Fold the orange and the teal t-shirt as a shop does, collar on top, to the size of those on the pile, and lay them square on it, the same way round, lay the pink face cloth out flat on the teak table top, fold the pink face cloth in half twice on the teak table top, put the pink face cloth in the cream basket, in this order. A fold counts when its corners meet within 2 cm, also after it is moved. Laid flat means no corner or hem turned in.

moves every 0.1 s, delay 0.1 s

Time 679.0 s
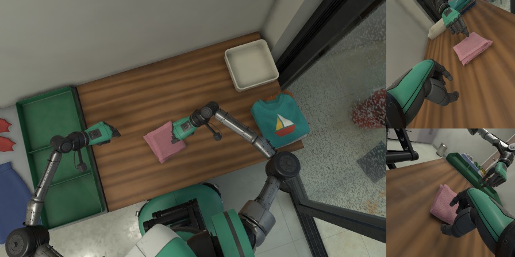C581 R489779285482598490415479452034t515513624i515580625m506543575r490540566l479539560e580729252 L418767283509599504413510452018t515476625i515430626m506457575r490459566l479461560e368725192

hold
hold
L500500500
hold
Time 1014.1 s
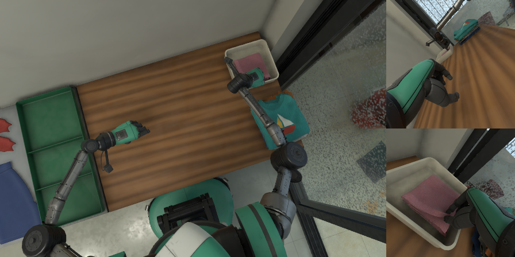C581 R567781352502599512587493548000t515536625i516553626m507544574r490540566l479539560e586728260 L450767288535591521415540467021t515479625i515428625m506457575r490460566l478461560e386718194

R499498500m500500497r500500497
R499497500m500500497r500500497l501501498
R498496499t501511497m500500497l500500498
R498496499m500500497r500500497l500500498
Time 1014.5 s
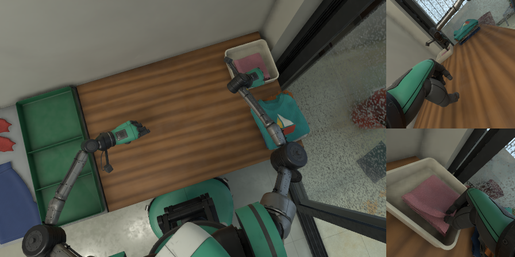C581 R567780352502599511587492548000t515535625i517551626m507544570r490540562l479540556e586728260 L450767288535591521415540467021t515479625i515428625m506457575r490460566l478461560e386718194

R498496499m500500497l500500498e501496502
R497497500m500500497r500501498l500501498
R496497500
R495499499m500501498r500501499l500501499
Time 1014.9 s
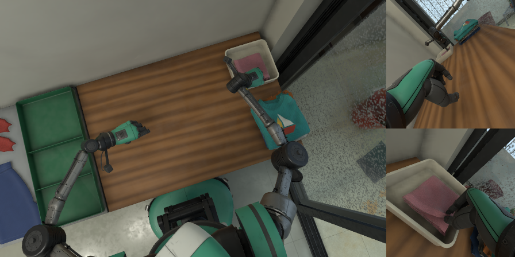C581 R566779352502599512587492548000t515535625i517551626m507544566r490540559l479540554e586727260 L450767288534591521415540467021t515479625i515428625m506457575r490460566l478461560e386718194

R496499499r499501499
R496499499
R496499500r500501499
R497499500r500501499
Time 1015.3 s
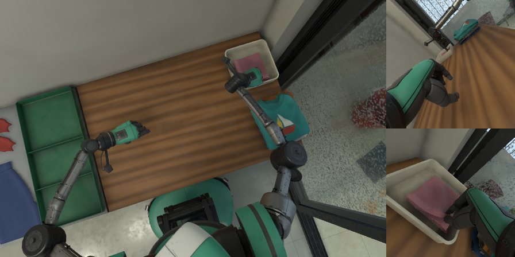C581 R564779352502599511587493548000t515535625i517551626m507545564r490541558l478541553e586727260 L450767288535591521415540467021t515479625i515428625m506457575r490460566l478461560e386718194

hold
hold
hold
R500500500499500502500
R500501500498500504500
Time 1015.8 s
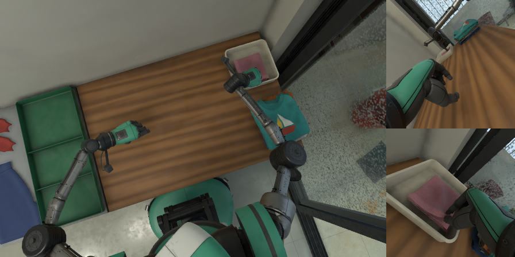C581 R563778352502599511587492548000t515535625i517551626m507545564r490542557l478541553e585727261 L450767288535591521415540467021t515479625i515428625m506457575r490460566l478461560e386718194

R501502500497500505500
R502503500496500506500
R502503500496500507500
R501503500496500508500
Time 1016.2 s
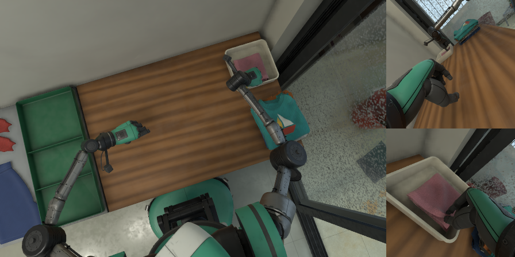C581 R563779352496600508588500548000t515535625i517551625m507545564r490542557l478541553e585727261 L450767288535591521415540467021t515479625i515428625m506457575r490460566l478461560e386718194

R502504500496500508500t501512497
R502503500496501508500
R501503500496500506500i502491497
R501502501497500505500
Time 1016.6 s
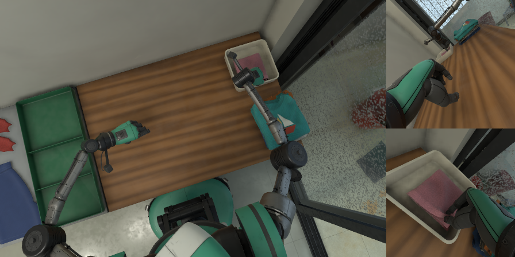C581 R564781352485599502587512548000t515535625i517551625m507545564r490542557l478541553e586727261 L450767288535591521415540467021t515479625i515428625m506457575r490460566l478461560e386718194

hold
R500500500
hold
hold
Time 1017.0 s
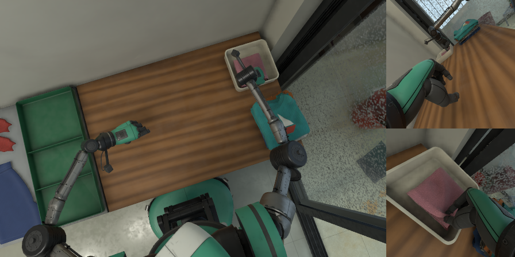C581 R564781352480598500586517547000t515535626i518551626m507545564r490542557l478541553e585727261 L450767288535591521415540467021t515479625i515428625m506457575r490460566l478461560e386718194

hold
Rt499499499
hold
Rt499499500
Rt499498500
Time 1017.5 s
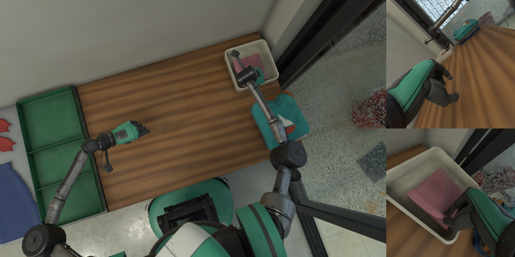C581 R564781352481598500586517547001t515530626i518547624m507545564r490542557l478541553e585727261 L450767288535591521415540467021t515479625i515428625m506457575r490460566l478461560e386718194

Rt499498500
hold
Rt499498499
Rt499498499
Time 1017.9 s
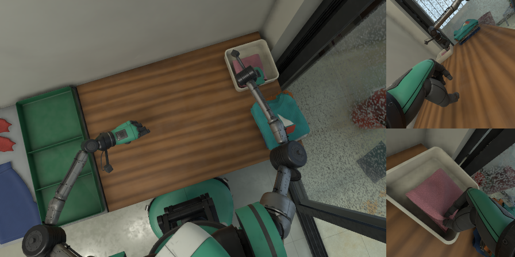C581 R564781352481598500586517547004t514526626i518544623m507545564r490542557l478541553e585727261 L450767288535591521415540467021t515479625i515428625m506457575r490460566l478461560e386718194

Rt499497499i500498499
Rt499496500
Rt499495500
Rt498495500
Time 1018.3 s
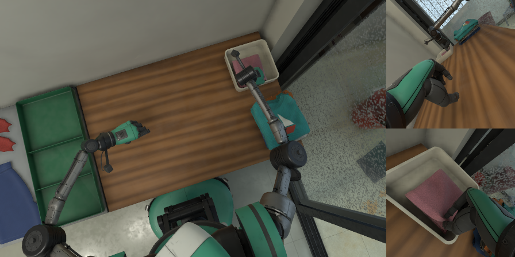C581 R563781352481598500586517547006t513521625i519540621m507545564r490542557l478541553e585727261 L450767288535591521415540467021t515479625i515428625m506457575r490460566l478461560e386718194

hold
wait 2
Rt499495500i500502501
hold
hold
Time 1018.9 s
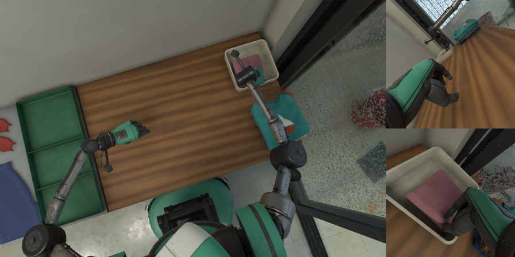C581 R563781352481598500586517547011t512516625i519539621m507545564r490542557l478541553e585727261 L450767288535591521415540467021t515479625i515428625m506457575r490460566l478461560e386718194

Ri500502501
hold
hold
Ri500502501
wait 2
Rt500501500i500502501
R500498500
R500496500
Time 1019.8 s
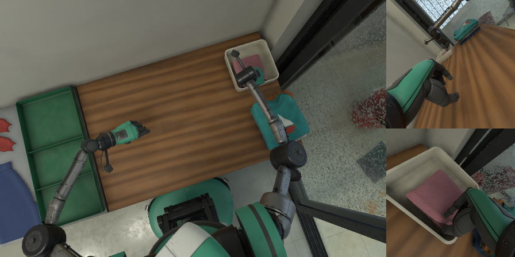C581 R563781352481598500586517547017t511512625i519544623m507545564r490542557l478541553e585727261 L450767288535591521415540467021t515479625i515428625m506457575r490460566l478461560e386718194

R500493500i500502501
R500491499
R500491499
R500492500i500502501
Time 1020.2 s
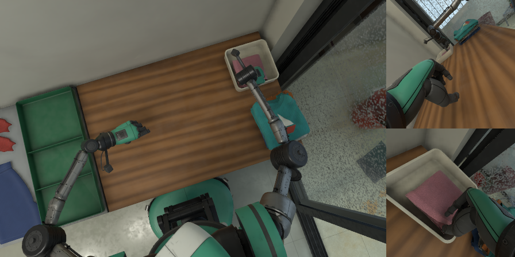C581 R563779352481598500586517547017t511513625i519546624m507545564r490542557l478541553e586726261 L450767288535591521415540467021t515479625i515428625m506457575r490460566l478461560e386718194

R500494500
hold
R500499500i500502501
hold
